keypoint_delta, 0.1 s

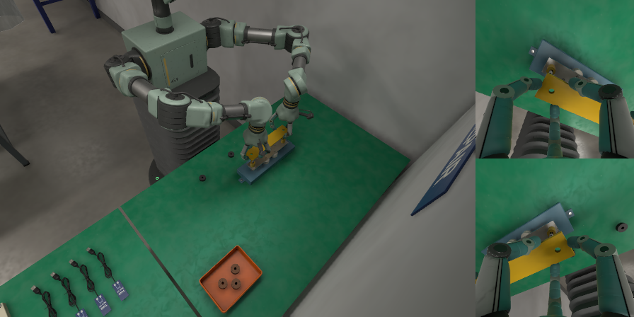R 98 844 639, -1 100 0, -96 -1 29, 49, tips 0 -34 146, 27 15 146, -29 17 146. L 235 843 768, -1 100 0, 23 0 -97, 50, tips 0 34 146, 27 -16 145, -29 -17 146. Base. Camera 1787, 4 81 59, 100 -4 0

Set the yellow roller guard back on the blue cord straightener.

R513521502488500504516501495t500513496i485492494m514486494 L512522502498500515505499486t500489497i487507495m514514494 B500500500
